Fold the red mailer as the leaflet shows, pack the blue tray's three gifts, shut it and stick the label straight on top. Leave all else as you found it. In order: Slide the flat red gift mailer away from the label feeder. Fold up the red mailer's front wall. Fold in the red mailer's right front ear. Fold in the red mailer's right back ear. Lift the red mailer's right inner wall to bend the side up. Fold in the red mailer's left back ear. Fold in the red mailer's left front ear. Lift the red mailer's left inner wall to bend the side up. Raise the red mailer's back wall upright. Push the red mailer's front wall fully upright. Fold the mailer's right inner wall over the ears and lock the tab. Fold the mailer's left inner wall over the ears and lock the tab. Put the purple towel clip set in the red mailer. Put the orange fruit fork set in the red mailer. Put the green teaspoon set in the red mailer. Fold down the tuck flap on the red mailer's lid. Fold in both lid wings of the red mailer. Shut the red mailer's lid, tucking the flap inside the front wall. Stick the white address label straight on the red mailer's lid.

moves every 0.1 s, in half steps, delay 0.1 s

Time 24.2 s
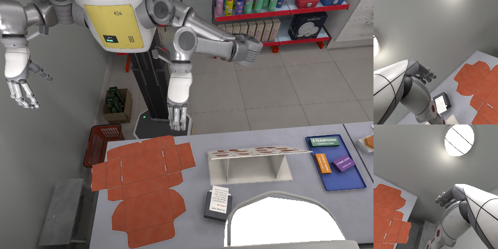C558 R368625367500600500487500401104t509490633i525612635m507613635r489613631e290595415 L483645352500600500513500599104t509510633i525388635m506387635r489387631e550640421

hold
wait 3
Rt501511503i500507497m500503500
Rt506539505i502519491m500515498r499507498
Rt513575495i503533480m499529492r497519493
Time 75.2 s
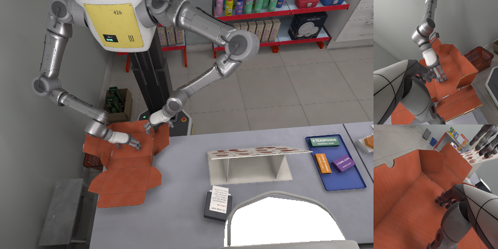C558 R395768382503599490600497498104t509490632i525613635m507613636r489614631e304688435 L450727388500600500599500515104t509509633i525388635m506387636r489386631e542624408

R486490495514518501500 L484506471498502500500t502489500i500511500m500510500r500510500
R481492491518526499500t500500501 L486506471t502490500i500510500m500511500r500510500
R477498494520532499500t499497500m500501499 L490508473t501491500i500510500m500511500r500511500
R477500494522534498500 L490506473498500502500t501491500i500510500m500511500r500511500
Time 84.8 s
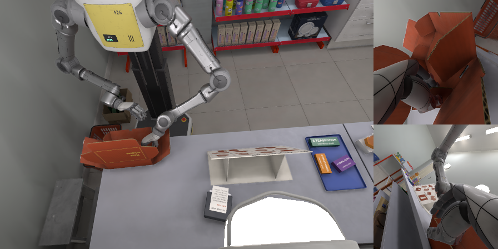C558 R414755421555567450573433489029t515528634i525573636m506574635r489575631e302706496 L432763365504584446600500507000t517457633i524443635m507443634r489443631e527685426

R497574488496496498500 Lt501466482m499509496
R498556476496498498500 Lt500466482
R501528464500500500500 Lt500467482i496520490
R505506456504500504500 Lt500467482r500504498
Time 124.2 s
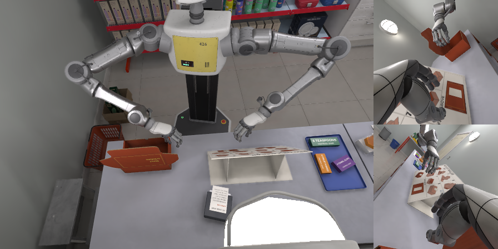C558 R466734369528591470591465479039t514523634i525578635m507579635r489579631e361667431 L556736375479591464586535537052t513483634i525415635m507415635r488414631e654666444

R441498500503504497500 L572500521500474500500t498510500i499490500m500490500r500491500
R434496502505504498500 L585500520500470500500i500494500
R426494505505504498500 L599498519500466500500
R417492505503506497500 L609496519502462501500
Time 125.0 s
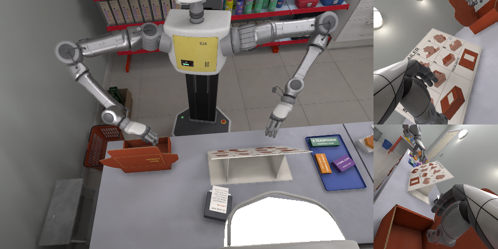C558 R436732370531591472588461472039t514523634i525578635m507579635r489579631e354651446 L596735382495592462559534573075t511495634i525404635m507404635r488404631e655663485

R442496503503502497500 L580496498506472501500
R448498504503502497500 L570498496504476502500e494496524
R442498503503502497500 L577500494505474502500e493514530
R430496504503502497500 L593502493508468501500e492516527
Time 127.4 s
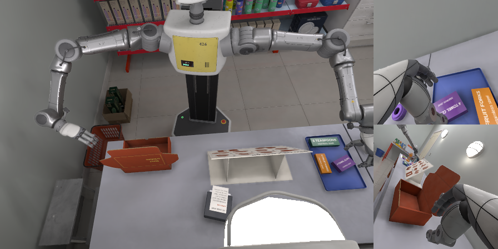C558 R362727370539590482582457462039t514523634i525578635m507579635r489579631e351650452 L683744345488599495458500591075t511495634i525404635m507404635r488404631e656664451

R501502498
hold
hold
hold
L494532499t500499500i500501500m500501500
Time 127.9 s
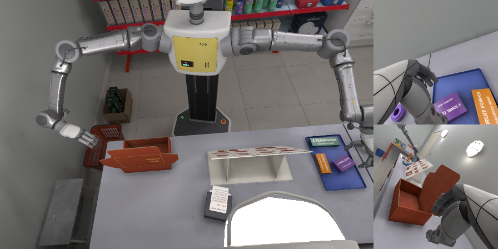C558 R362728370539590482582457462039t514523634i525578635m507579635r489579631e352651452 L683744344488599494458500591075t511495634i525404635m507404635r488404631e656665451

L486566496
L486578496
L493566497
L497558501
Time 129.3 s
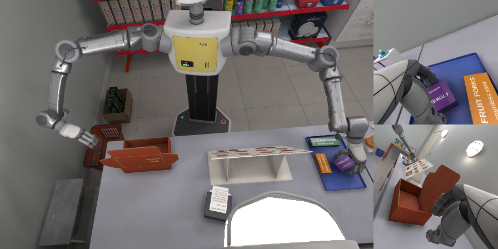C558 R362728370539590482582457462039t514523634i525578635m507579635r489579631e352650452 L681765344488599494458500591073t511494634i525405635m507404635r488404631e653684449

hold
Lt500497500i500505500m500504500r500504500
Lt501496500i500506500m500505500r500505500
Li500506500m500505500r500505500
Lt501496500i500506500m500505500r500505500
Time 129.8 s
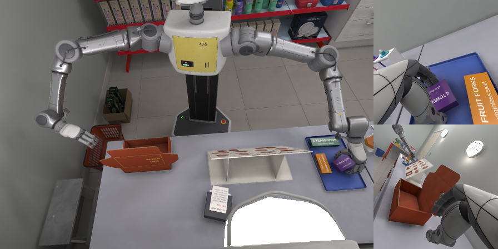C558 R362728370539590482582457462039t514523634i525578635m507579635r489579631e352650452 L681765344488599494458500591066t512491634i525409635m506408635r488408631e653683449

Lt501496500i500505500m500505500r500505500
Lt501496500i500505500m500505500r500505500
Lt501496500i500505500m500505500r500505500
Lt500501500i500499500m500505500r500505500
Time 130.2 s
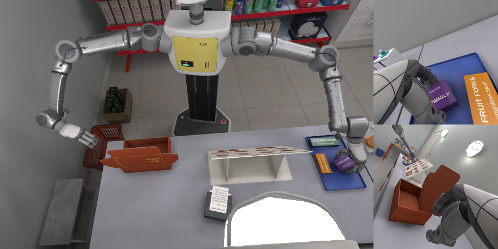C558 R362728370539590482582457462039t514523634i525578635m507579635r489579631e352650452 L681765344488599494458500591057t512488634i525414635m506414635r488413631e653683449

Lt500497500i500501500m500501500r500506500
Lt501491500i499503500r500501500
Lt501484498i499507499m500501499r500501500
Lt501484498i499507499m500504499r500503499
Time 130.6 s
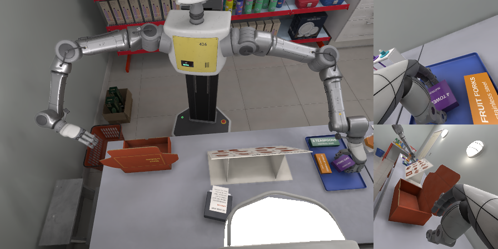C558 R362728370539590482582457462039t514523634i525578635m507579635r489579631e352650452 L681765344488599494458500591056t512488634i525416635m506415636r488416632e653683449

Lt501485498i500509499m500506499
Lt500486499i500510499
Lt500485499
Lt500485498i499508499
Lt501484498
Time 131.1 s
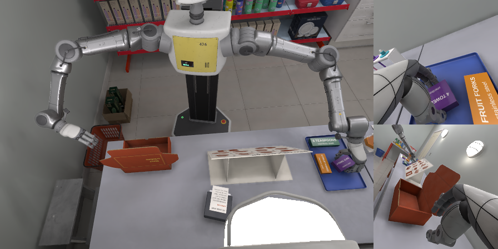C558 R362728370539591482582457462039t514523634i525578635m507579635r489579631e352650452 L681765344488599494458500591054t512487634i525417635m507416635r488416631e653683449

L497474501500502500500t501484498
L496432498t500484498
L481404489500504500500t500484498
L453404477500508500500t500484498
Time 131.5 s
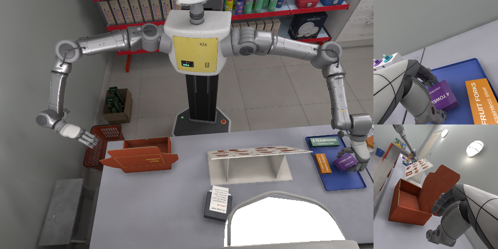C558 R362728370539591482582458462039t514523634i525578635m507579635r489579631e352650452 L681757343488599494459500591054t512487634i525417635m507416635r488416631e654679450

L431416468501510498500t500484498
L422426464501512498500t500484498
L421428461501514498500t500484498
L418432462501514498500t500484498
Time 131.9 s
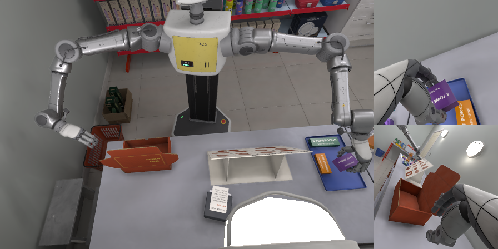C558 R362728370539591482582457462039t514523634i525578635m507579635r489579631e352650452 L667740336489599496466500594054t512487634i525417635m507416635r488416631e655667448

L418432464500512500500t500484498
L417434466500512500500t500484498
L417434466502514501500t500484498
L414436467502514501500t500484498
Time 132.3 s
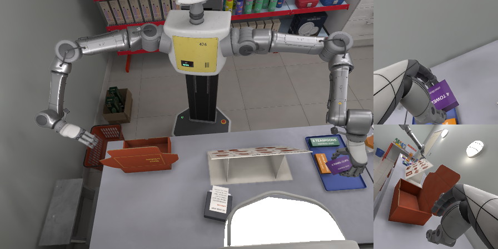C558 R362728370539591482582457462039t514523634i525578635m507579635r489579631e352650452 L650727328489599497475500597054t512487634i525417635m507416635r488416631e654662443

L411438468500512500500t500484498
L411440470501512498500t500484498
L408442471501514498500t500484498
L407444472500514500500t499484498
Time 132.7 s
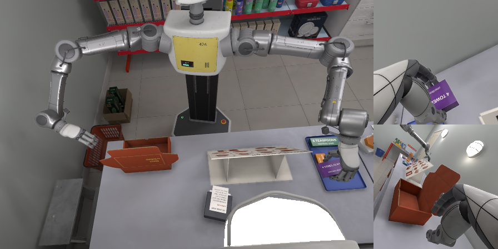C558 R362728370539591482582458462039t514523634i525578635m507579635r489579631e352650452 L631714321490600500484499599054t512487634i525417635m507416635r488416631e652662435

L406446474500514500500t499484498
L406448476500514500500t499484498
L403450477500514500500t499484498
L402454479499512502500t499484498
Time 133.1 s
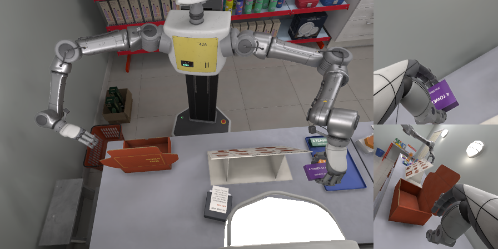C558 R362728370539591482582458462039t514523634i525578635m507579635r489579631e352650452 L611704315491600501494499600054t512487634i525417635m507416635r488416631e648666424

L401456483499512502500t499484498
L398458484500514500500t499484498
L396460487500514500500t499484498
L395464491500514500500t499484498
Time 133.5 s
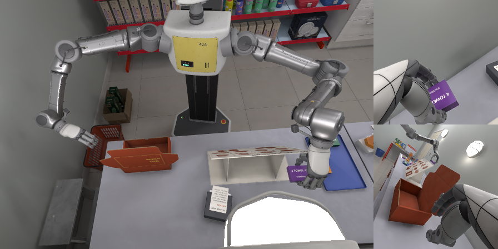C558 R362728370539591482582458462039t514523634i525578635m507579635r489579631e352650452 L590695311491600502504498600054t512487634i525417635m507416635r488416631e641669411

L395466496499514502500t499484498
L396470498499514502500t499484498
L394474504499514502500t499484498
L392476507497514501500t499484498
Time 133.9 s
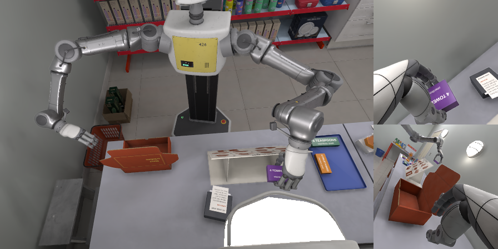C558 R361728370539591482582457462039t514523634i525578635m507579635r489579631e352650452 L567689309491600503514499599054t512487634i525417635m507416635r488416631e632671397

L392480512497514501500t499484498i500508499
L392484516499512502500t498484498
L395486522499512502500t498484498
L397488527499514502500t498484498e441498455
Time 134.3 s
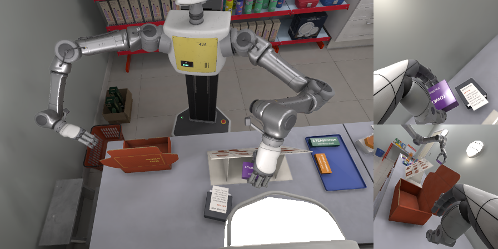C558 R361728370539590482582457462039t514523634i525578635m507579635r489579631e352650452 L544685311491600503523500597054t512487634i525417635m507416635r488416631e620673386

L396492533499514502500t498484498
L398494538499514502500t498484498
L400496544497514503500t498484498
L404498550497514503500t498484498
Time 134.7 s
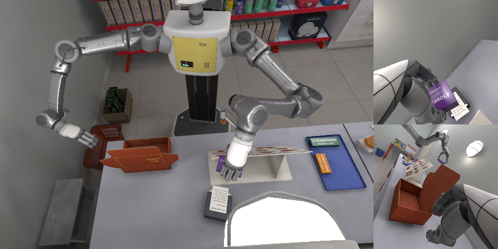C558 R361728370539590482582457462039t514523634i525578635m507579635r489579631e352650452 L522684318491600503532500595054t512487634i525417635m507416635r488416631e609673378

L407500558497512503500t498484498
L410500561497512503500t498484498
L412500566499512502500t498484498
L417502571499512502500t498484498
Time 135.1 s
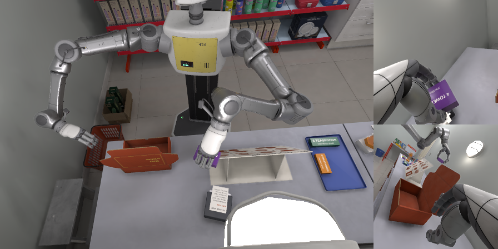C558 R361728370539590482582457462039t514523634i525578635m507579635r489579631e352650452 L502684330489599501541504591054t512487634i525417635m507416635r488416631e597675372

L420502574497512503500t498484498
L422502577497510503500t498484498
L425502581497508501500t498484498
L427502582497508501500t498484498
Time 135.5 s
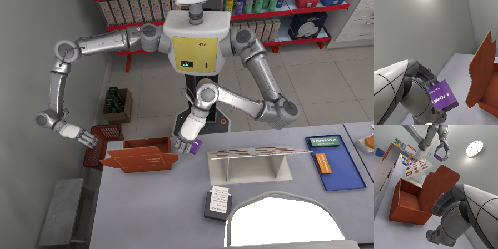C558 R361728370539590482582457462039t514523634i525578635m507579635r489579631e352650452 L484685345488599500547506588054t512487634i525417635m507416635r488416631e584677368

L425506581497506501500t498484498
L422510577497502501500t498484498r501502500
L420520572497496501500t498484498e415482489
L418528562499492502500t498484498e414470493
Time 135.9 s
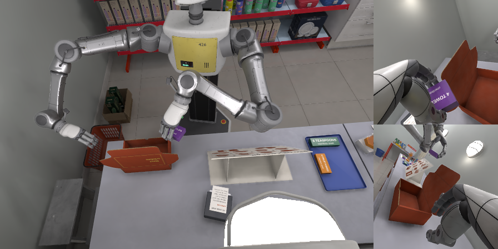C558 R361728370539590482582457462039t514523634i525578635m507579635r489579631e352650452 L467687361488599498550508587054t512487634i525417635m507416635r489416631e567678365

L415540550502488501500t498484498r500503500e412470496
L415552535502484501500t498484498e404482504
L416560518501480503500t498484498e410506511
L419566506503476503500t498484498e411526518
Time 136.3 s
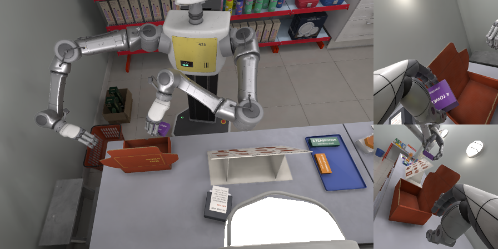C558 R361728370539590482582457462039t514523634i525578635m507579635r489579631e352650452 L449697370488599497540508591054t512487634i525417635m507416635r489416632e549672364

L422572499504476502500t498484498e416530522
L426576494504476502500t498484498e423506521
L427576488505476504500t498484498e428480519
L429578482505474504500t498484498e428494525
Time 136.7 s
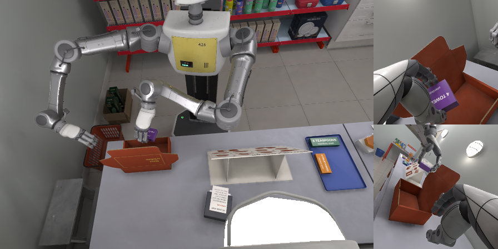C558 R361728370539590482582457462039t514523634i525578635m507579635r489579631e352650452 L432713370488599498524505597054t512487634i525417635m507416635r489416632e531675368

L433580479505474504500t498484498e424522534
L435580478505476502500t498484498
L436580476505476502500t498484498
L436582476503476503500t498484498e417514551
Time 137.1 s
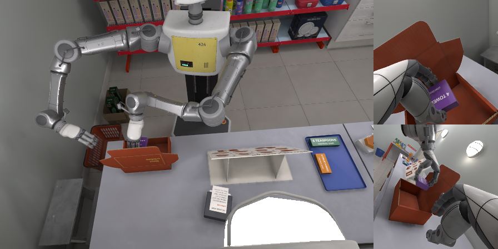C558 R361728370539590482582457462039t514523634i525578635m507579635r489579631e352650452 L417730366488599500506501600054t512487634i525417635m507416635r489416632e516677375

L451564483503480503500t498484498e431492542
L478526490t498484498e464492522
Lt498484498e489500506
L507496499499500502500t498484498
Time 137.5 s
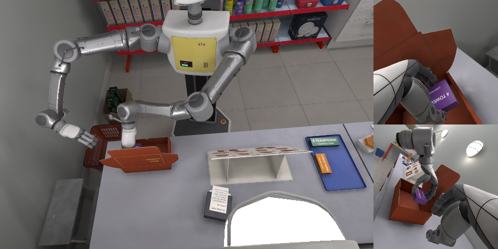C558 R361728370539590482582457462039t514523634i525578635m507579635r489579631e352650452 L408741363487599500495499600054t512487634i525417635m507416635r489416632e503678382

Lt498484498
L500520500t498484498e488498508
L499556502t498484498e479494513
L500580500t498484498e483516519
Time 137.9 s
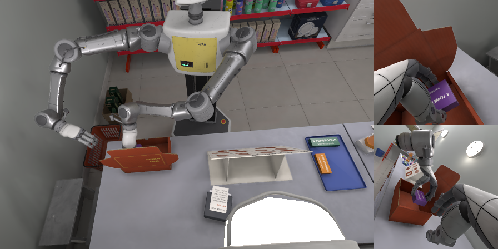C558 R361728370539590482582457462039t514523634i525578635m507579635r489579631e352650452 L408744362486599500495500600054t512487634i525417635m507416635r489416632e503678382

L503586499t498484498e481542524
L504578502t498484498e484548526
L505560502t498484498
L503536503t498484498
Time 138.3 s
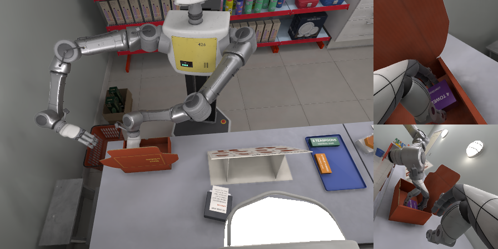C558 R361728370539590482582457462039t514523634i525578635m507579635r489579631e352650452 L408762362486599500495499600054t512487634i525417635m507416635r489416632e500684386

L504516502t498484498
Lt498484498
Lt498484498
Lt498484498
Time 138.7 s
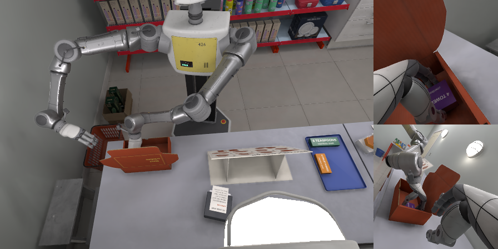C558 R361728370539590482582457462039t514523634i525578635m507579635r489579631e352650452 L408765362486599500495500600054t512487634i525417635m507416635r489416632e500687388

Lt498484498
Lt498484498
L505498502t498484498m500504499
Lt498484498
Lt498484498
Lt498484498
Lt498484498
Lt498488499i500506500m500503500
Lt499496500i500502500m500501500r500501500
Lt500501500i500499500m500499500r500499500
hold
Li500499500m500499500r500499500
